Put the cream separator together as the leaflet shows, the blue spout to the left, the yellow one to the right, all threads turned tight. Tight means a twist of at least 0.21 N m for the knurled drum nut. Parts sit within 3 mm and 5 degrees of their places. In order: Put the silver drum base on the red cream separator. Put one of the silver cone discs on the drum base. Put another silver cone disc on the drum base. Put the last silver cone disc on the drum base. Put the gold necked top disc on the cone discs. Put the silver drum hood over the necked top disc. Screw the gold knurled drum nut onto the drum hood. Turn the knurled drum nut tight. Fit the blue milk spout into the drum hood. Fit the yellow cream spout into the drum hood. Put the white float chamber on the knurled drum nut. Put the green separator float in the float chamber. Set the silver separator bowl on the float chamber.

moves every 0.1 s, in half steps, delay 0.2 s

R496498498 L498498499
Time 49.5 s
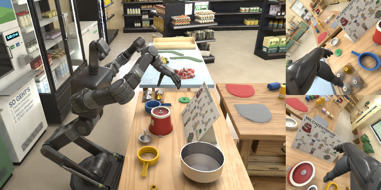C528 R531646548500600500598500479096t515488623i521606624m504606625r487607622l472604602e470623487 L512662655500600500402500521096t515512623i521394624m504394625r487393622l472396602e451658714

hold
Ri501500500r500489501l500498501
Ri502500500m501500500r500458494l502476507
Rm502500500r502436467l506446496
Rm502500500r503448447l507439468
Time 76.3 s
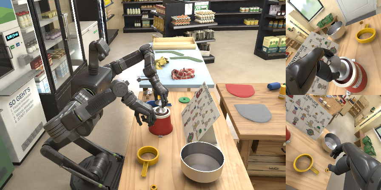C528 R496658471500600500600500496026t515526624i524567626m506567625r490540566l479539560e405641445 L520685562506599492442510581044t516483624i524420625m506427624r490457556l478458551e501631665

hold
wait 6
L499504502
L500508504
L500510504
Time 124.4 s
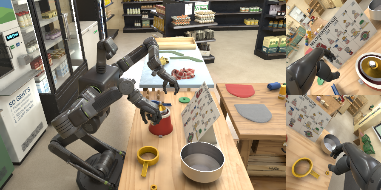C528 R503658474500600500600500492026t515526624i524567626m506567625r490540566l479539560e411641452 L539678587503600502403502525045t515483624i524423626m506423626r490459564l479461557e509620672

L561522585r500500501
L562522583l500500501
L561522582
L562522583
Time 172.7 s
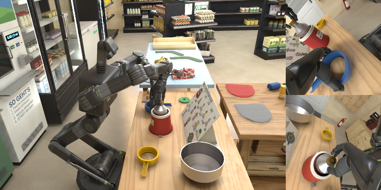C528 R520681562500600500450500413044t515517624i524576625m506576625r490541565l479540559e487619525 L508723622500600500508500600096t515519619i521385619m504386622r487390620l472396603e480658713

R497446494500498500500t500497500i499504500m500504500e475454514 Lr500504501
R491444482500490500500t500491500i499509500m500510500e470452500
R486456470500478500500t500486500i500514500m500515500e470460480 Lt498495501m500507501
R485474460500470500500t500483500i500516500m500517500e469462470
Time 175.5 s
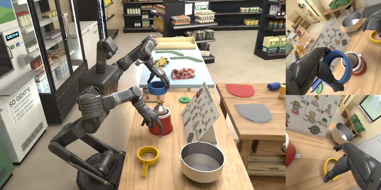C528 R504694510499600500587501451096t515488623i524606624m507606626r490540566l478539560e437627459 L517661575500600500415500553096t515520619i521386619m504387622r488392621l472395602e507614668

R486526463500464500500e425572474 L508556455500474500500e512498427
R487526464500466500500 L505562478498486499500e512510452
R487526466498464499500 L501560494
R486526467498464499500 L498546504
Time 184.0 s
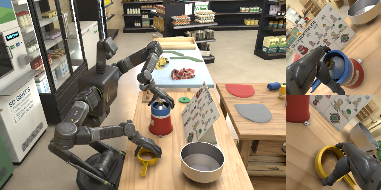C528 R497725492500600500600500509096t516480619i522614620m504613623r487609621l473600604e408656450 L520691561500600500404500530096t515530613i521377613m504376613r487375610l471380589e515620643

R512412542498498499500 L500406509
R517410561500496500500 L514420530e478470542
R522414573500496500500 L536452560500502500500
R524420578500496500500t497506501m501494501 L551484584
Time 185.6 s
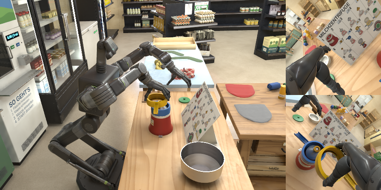C528 R514664546499600499598501518096t515479619i522614620m504612623r488608621l472601604e453617471 L557681613500600500406500535096t515530613i521377613m504376613r487375610l471380589e500635694

R512552545 L585540536501502498500
R503548520 L585540532e524512476
R498536504t498506501i498491503 L584540529501502498500
R496520498 L587540532499504497500
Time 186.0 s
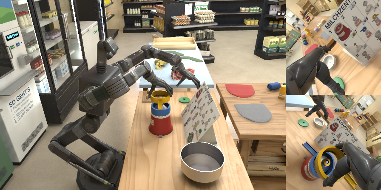C528 R520671562500600499598500521096t514479619i522614620m504612623r488608621l472601604e465615484 L576690624499600500407499538096t515530613i521377613m504376613r487375610l471380589e502640694

R496508498 L585542532
L585542532498502499500
L586542530
L572542522501502498500
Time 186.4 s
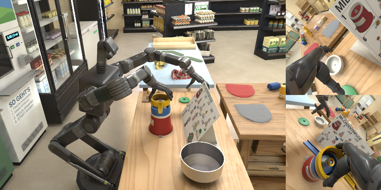C528 R520677563500600500598500521096t514479618i521613620m504612623r488608621l472601604e468617484 L595700632500600500408500540096t515530613i521377613m504376613r487375610l471380589e508645687

Rt499506502m501494501r501496501 L550542513
L527536505
L508530502
L499518497
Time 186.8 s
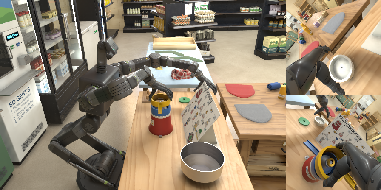C528 R520677563500600500598500521096t514479618i521613620m504612623r488608621l472601604e468617484 L610710638499600500409499541096t515530613i521377613m504376613r487375610l471380589e516653676

hold
hold
hold
hold
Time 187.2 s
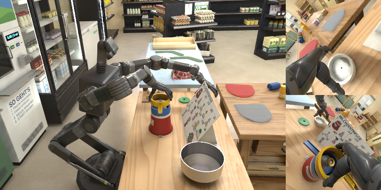C528 R520677563500600500598500521096t515479618i521613621m504611623r488607621l472602604e467617484 L612714638500600500409500541096t515530613i521377613m504376613r487375610l471380589e517656674

hold
R496498498 L496496498
R496498495 L496496495
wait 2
Rt500506502m500495501
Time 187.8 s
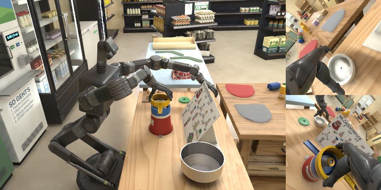C528 R520677563500600500598500521096t515479618i521613621m504611623r488607621l472602604e467617484 L612715638500600500409500541096t515530613i521377613m504376613r487375610l471380589e517656674

hold
hold
Rt498506502r501494502
hold
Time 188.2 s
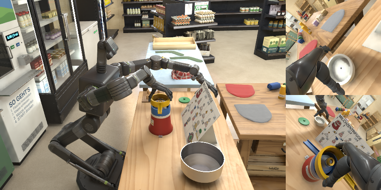C528 R520677563500600500598500521096t516479618i521613621m504611623r487607621l472602604e467617484 L612714638500600500409500541096t515530613i521377613m504376613r487375610l471380589e517656674

hold
Ri498493502r502496501
R498500499
R500504500
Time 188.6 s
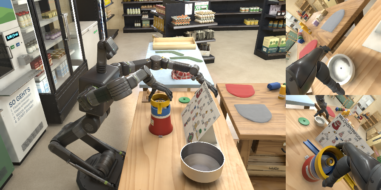C528 R520677563500600500598500521096t516478618i521612621m504611623r487606622l472602603e467617484 L612714638500600500409500541096t515530613i521377613m504376613r487375610l471380589e517656674

R500508500
R500508500
R500508500t497507502i499494503
R498508499
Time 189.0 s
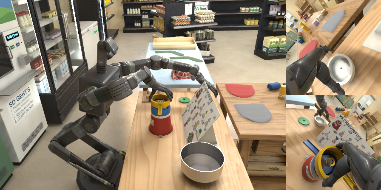C528 R520678563500600500598500521096t516478618i521612620m504611623r488607622l472602603e468618484 L612714638500600500409500541096t515530613i521377613m504376613r487375610l471380589e517656674

R496510498
R496510498
R498508499
R497504501
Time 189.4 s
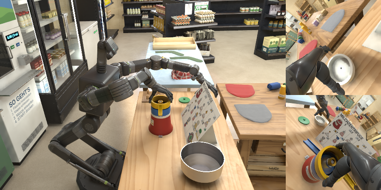C528 R520680563500600500598500521096t516479618i521613620m504611623r488607622l472602603e469619484 L612714638500600500409500541096t515530613i521377613m504376613r487375610l471380589e517656674

R498498499
hold
hold
Rt496506502i499492503m501494502
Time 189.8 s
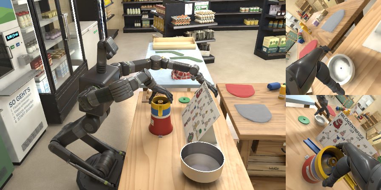C528 R520681563500600500598500521096t516479618i521613620m504611623r488607622l472602603e469619484 L611714638500600500409500541096t515530613i521377613m504376613r487375610l471380589e517656674

R496498498
hold
Ri499493502m500495501
Rt499503501i499497501m500497500r501498501l500501500 L496506498
R498500499t501500500i500501500m500500499r500501500 L496524498
Rt500499499i500502499m500501499r500501499 L496536498
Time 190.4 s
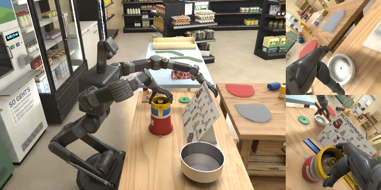C528 R520681563500600500598500521096t514478618i521613621m504611623r488607622l472602603e469619484 L612715638500600500409500541096t515530613i521377613m504376613r487375610l471380589e517656674

R498500499t499498499i500501499m500502499r500501499l500501499 L498538499r500502501l500501501
Rt500498499i500501499m500502499r500502498l500502499 L498532499t500495503i500504503m500504503r500506504l501505505
Rt500497498i500503498m500503498r500503498l500503498 L496524498m500504503
Rt500492494i500509493m500510493r500511493l500512492 L496514498i500504504m500504504r500505504l501504504
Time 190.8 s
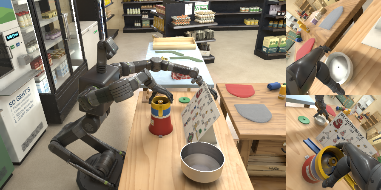C528 R520682563500600500598500521096t515477617i521615619m504613622r487609621l472603603e469619484 L611722638500600500409500541096t515530612i521377613m504376613r487376610l471380589e517660673

Rt499493494m500510492r500514490l499515488 Li500504503m500504503r500505503l500505504
Rt500496496m500507494 Lt500501500i500505504m500505504r500505503l500505504
Rt500501501i500501499 Lt500504497i500507504m500505503r500505503l500505504
Rt501502502r500502499 Li500502501m500505503r500504503l500505504
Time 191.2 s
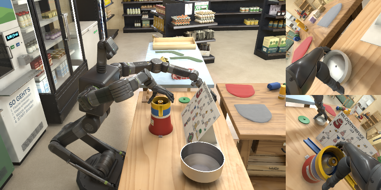C528 R520682563500600500598500521096t515469612i522622614m504621616r487618614l472612597e469619484 L611726638500600500409500541096t515525615i521381617m504381618r487383615l472386595e517662673

Li500500499m500505503r500504503l500505503
Lt500502499m500505503r500505503l500505504
Lt500502499m500505503r500506503l500505503
Lt500499500i500501501m500500499r500501500l500499500
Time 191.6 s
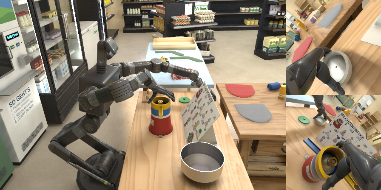C528 R520682563500600500598500521096t515470613i522623613m504624614r487624610l471619591e469619484 L611726637500600500409500541096t515530612i521385619m504387621r487388619l472393600e517662673

Lt500495502i500504502m500500499
Lt500492505i500506503m500501499
Lt500496503i500502501m500501500
Lm500502501
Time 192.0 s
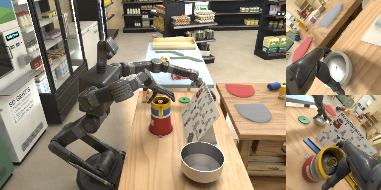C528 R520682563500600500598500521096t516470613i522623613m504624614r487624610l471619591e469619484 L611726638500600500409500541096t515530611i521386619m504388622r487392621l472394601e517662673

Lt499498501i500504502m500505502r500503502l500502501
R496492498 L496490498t499497501i500505502m500506502
R496468498 L495468497t500496502i500506503m500506502r500503501l500502501
R499444493 L488442496t500495502i500507503m500507502r500503500l500501501
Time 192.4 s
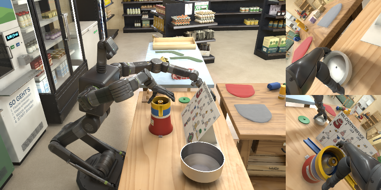C528 R520682563500600500598500521096t516470613i522623613m504624614r487624610l471619591e469619484 L611726637500600500409500541096t515526615i521388620m504389622r487391620l472394601e517662673

R502436467502502496500 L470422489498502499500t499495502r500502501e486454531
R507446436501506494500t500504502i500496503m500497503r500497503l501496504 L449418482r501503501
R509472410500508491500t500508505i500491507m500492507r500491507l501491508 L433420473500502500500t497497501
R514498397501508489500t500512507i500488508m500488508r500488508l501488509 L426428470502504501500
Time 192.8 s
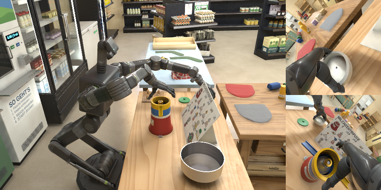C528 R521673560501600500598499520096t516470613i522623613m504624614r487624610l471619591e465617482 L609716637500600500409500541096t516523616i522389621m504390624r487393621l472396602e515656677

R516512393501508489500i500487508m500487508r500486508l500489508e441538437 L423434470501504503500
R516512393501508489500i499486507m500487506r500487505l500491506 L421432469499504502500
R513510398501508489500i500487504m500488503r500488503l500491505 L423434470499504502500e474470527
R513514394502508488500t500504502i500488502m500488501r500490501l500493504 L421430469500504500500e473468524
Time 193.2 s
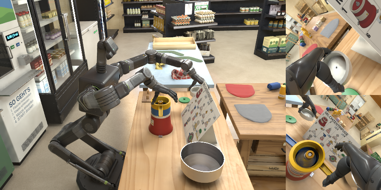C528 R525670539508600501599492514096t515481619i521612621m504612622r487612618l472607600e453623468 L594700631500600500410500543096t516522617i522389621m504390624r487393621l472397603e508647688

R515516395502508488500t500506503i500491500m500488500r500489500l500495503 L421432469500504500500e478470520
R515518395501508489500t500510504i500490500m500487500r500487500 L421432469499506502500
R515520395499508488500t500510502i500488500m500488500r500487500l501495502 L422434468i498508502m501508501
R516522397499510488500t500509501i500487500m500488500r500487500l501492503 L423434466501504503500
